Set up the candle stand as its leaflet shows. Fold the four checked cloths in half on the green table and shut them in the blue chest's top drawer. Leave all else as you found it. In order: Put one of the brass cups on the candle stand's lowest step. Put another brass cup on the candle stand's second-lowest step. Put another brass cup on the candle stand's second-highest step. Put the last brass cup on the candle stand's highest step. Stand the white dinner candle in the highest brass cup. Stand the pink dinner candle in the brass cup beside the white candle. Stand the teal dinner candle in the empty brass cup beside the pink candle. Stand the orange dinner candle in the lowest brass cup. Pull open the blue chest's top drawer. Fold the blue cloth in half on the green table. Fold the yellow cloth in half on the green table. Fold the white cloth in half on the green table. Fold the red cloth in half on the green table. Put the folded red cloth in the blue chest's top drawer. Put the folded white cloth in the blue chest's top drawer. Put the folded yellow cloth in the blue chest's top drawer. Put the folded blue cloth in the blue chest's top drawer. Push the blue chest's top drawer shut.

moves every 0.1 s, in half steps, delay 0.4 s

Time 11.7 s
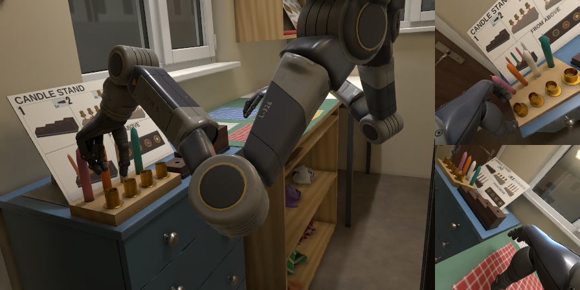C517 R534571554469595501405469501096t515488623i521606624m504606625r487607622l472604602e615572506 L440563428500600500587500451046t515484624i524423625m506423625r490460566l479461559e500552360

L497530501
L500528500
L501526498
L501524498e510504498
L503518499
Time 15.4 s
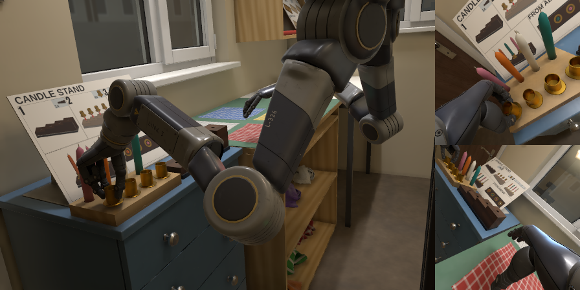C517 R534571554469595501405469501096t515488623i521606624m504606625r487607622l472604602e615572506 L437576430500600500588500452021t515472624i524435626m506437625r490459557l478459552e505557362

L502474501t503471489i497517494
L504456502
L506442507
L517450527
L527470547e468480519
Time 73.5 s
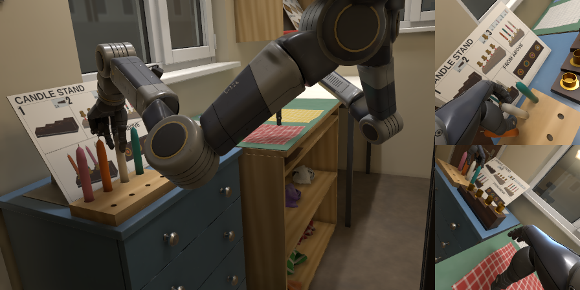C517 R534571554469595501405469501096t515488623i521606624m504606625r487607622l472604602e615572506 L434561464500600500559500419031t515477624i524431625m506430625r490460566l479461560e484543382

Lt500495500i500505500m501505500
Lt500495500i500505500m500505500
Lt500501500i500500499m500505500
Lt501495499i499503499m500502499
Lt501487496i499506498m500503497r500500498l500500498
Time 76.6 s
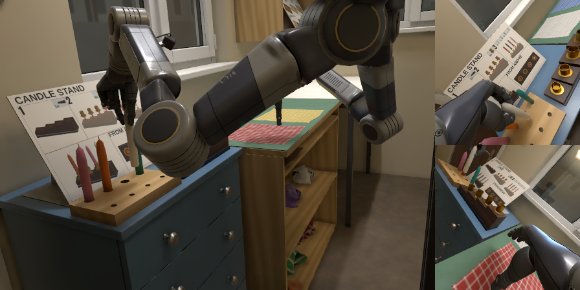C517 R534571554469595501405469501096t515488623i521606624m504606625r487607622l472604602e615572506 L445544463499600500559501419013t515468624i524439626m506442625r490457556l478458551e481537381

L537478551e487470545
L536482553
L535486555
L534488556
L534490556
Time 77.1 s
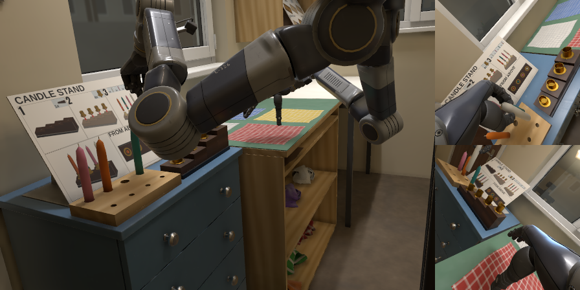C517 R534572554469595501405469502096t515488623i521606624m504606625r487607622l472604602e615572506 L456537474500600500559500419012t515468624i524439626m506442625r490457556l478458551e477532390

L534490556
L534492556
L534492556e506476551
L534490556
L535490555
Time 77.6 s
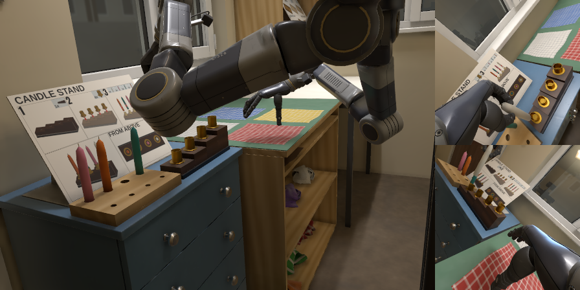C517 R534572554469595501405469501096t515488623i521606624m504606625r487607622l472604602e615572506 L465533488500600500559500419013t515468624i523440626m507442625r490457556l478458551e476526405

L535492555
L532492556
L532490556
L533490554
L533492554e523474547
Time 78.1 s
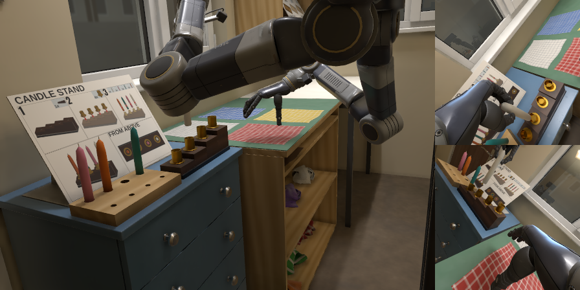C517 R534572554469595501405469501096t515488623i521606624m504606625r487607622l472604602e615572506 L474531505500600500559500419013t515468624i523440626m507442625r490457556l478458551e479520419

L534494556
L533496554
L531500549
L523502538
L516502524
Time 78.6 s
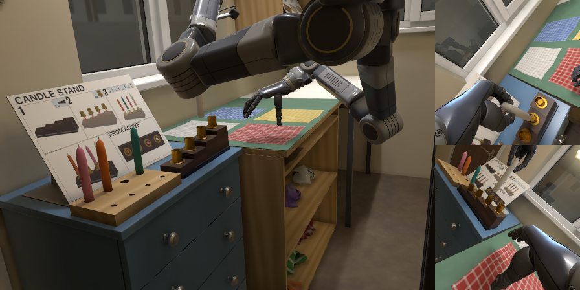C517 R534572554469595501405469502096t515488623i521606624m504606625r487607622l472604602e615572506 L483529521500600499559500419013t515468624i523440626m507442625r490457556l478458551e485515433

L509500510
L504498502
hold
hold
hold
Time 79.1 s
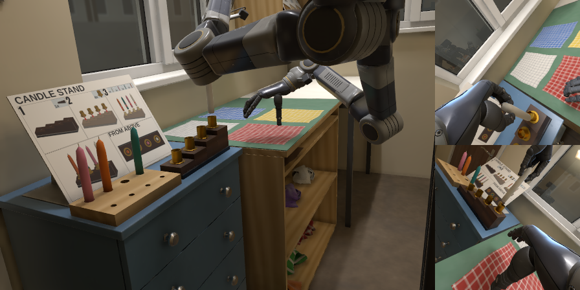C517 R534572554469595501405469502096t515488623i521606624m504606625r487607622l472604602e615572506 L491529535500600499559500419013t515468624i523440626m507442625r490457556l478458551e492511444

hold
L500498496
hold
hold
L502498496
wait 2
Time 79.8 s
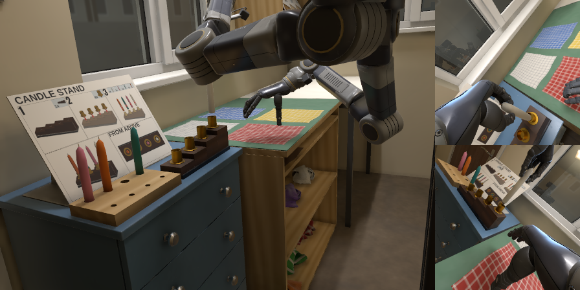C517 R534572554469595501405469502096t515488623i521606624m504606625r487607622l472604602e615572506 L491529536500600500559500419013t515468624i523440626m507442625r490457556l478458551e492511444

L502500496
L502502496
L500504496502500501500
L499506497504500502500
L499504497504500500500
L500504496
L500502496502500501500
L502502496
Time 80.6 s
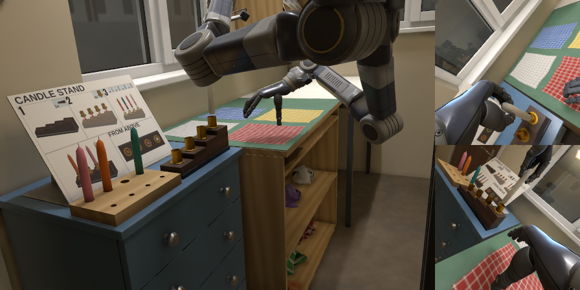C517 R534572554469595501405469502096t515488623i521606624m504606625r487607622l472604602e615572506 L491530535499600500559501419013t515468624i523440626m507442625r490457556l478458551e492512443

L501506498
L501508498
L502510496
L502510496
L501510498
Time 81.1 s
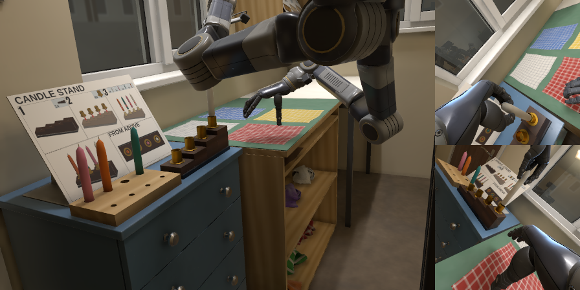C517 R534572554469595501405469501096t515488623i521606624m504606625r487607622l472604602e615572506 L491532535499600503559503419013t515468624i523440626m507442625r490457556l478458551e491513442

L501508498
L502510496
L500510496
L500510496
L502508496
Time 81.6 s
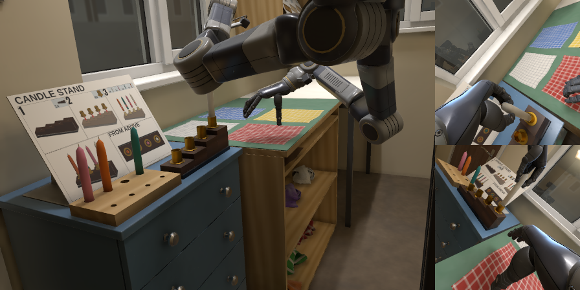C517 R534572554469595501405469502096t515488623i521606624m504606625r487607622l472604602e615572506 L491535536499600503559503419013t515468624i523440626m507442625r490457556l478458551e491515442

L501506498e498498499
L501504498
hold
hold
hold
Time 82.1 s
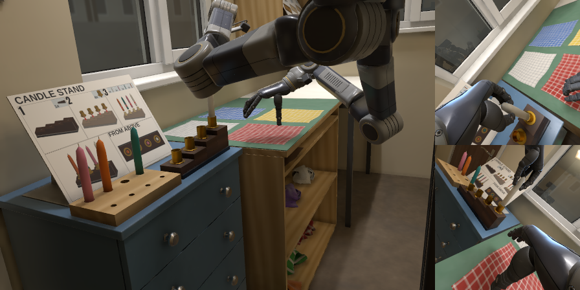C517 R534572554469595501405469502096t515488623i521606624m504606625r487607622l472604602e615572506 L491538535499600502559503419013t515468624i523440626m507442625r490457556l478458551e491517441

L502502496
L502504496
L501506498
L499508497
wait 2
L501510498m499506498
hold
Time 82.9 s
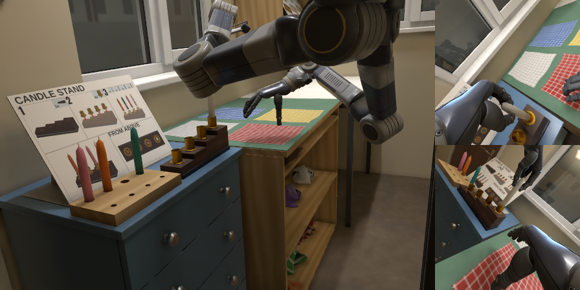C517 R534571554469595501405469501096t515488623i521606624m504606625r487607622l472604602e615572506 L491539535499600503559503419012t515468624i523440626m507442625r490457556l478458551e491517441

hold
L500506496
L500504496
L499502497
hold
L502500496
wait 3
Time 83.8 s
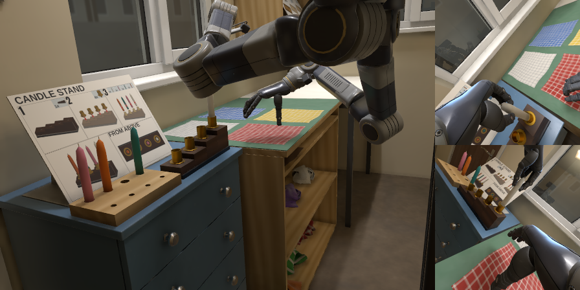C517 R534572554469595501405469502096t515488623i521606624m504606625r487607622l472604602e615572506 L491539536499600503559503419012t514468624i523440625m506442625r490457556l478458551e491517441

Lt502488496i499509497m500504498
Lt502491498i499507498m500502499
Lt502493498i499506498m500501499
Lt502494499m500501500
Lt502494499i499505499m501500500r500500501l500500501
Lt501495499i499504499r500501502l500501502
Lt501495499r500501503
L501498498t501496499l501501502
Lr500501502
L501496498i499504499r500501502l501500502
L502494496t501496499
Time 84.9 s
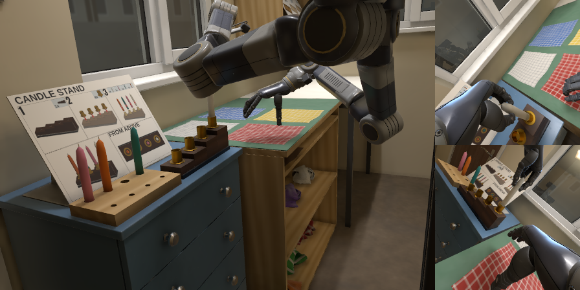C517 R534571554469595501405469501096t515488623i521606624m504606625r487607622l472604602e615572506 L491539535499600503559503419014t515469624i524439626m507441625r490457557l478459552e491517441

L502494496r500500501
Li500503499r500500501
Ll500501501
hold
hold
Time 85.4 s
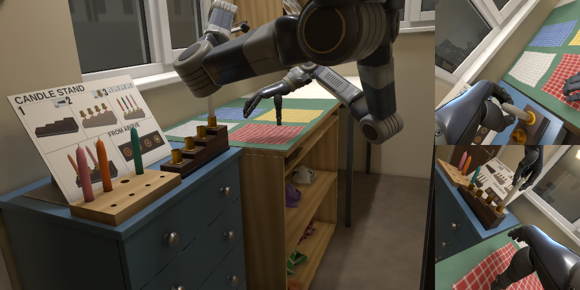C517 R534572554469595501405469502096t515488623i521606624m504606625r487607622l472604602e615572506 L491538536499600502559502419015t515470624i524439626m507441625r490459560l479460555e491517441

Lt501492498i499505498m499502499
L502502496t502488497i498507498m499504499r500499498l500499498
L502506496t502488497r500500497l501499498
L499506497i498508498r500500497l501499498
L499506497m500504498r500499497l500499498
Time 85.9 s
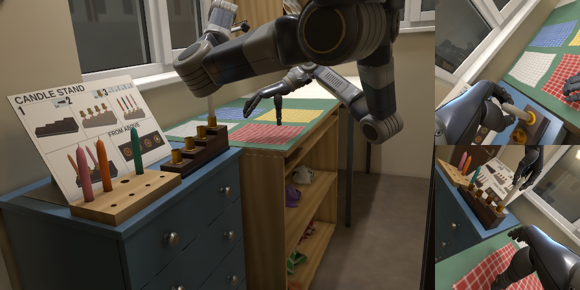C517 R534572554469595501405469501096t515488623i521606624m504606625r487607622l472604602e615572506 L491538536499600502559503419015t515470624i524439626m507441625r490459562l479461556e491517441

Ll500500498
L502506496
Lm500503499r499499498l500499499
hold
hold
Lt501494499i500504499m500502500
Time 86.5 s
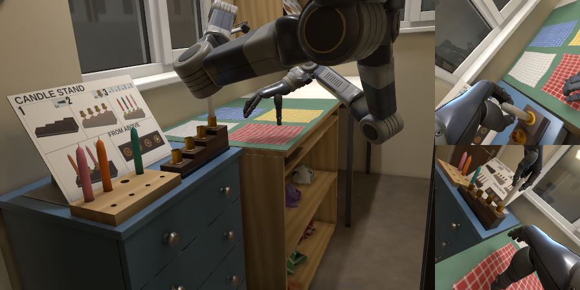C517 R534571554469595501405469501096t515488623i521606624m504606625r487607622l472604602e615572506 L491539536499600503559503419013t515469624i523440626m506442625r490458557l479459552e491517441

L499504497t500501500i500501500m500501500r501500501l500501500
L499502497t500502500i500498500m500499500
L502500496t500502500i499497500m500497500
Lt500503500i499496500m500495500
Lt500507500i500491500m500490500r499501502l501500501
Lt501510500i500488500m500486500r499502504l501502503
L501496498r500500504l501501505
L501486498i500495499r500500504
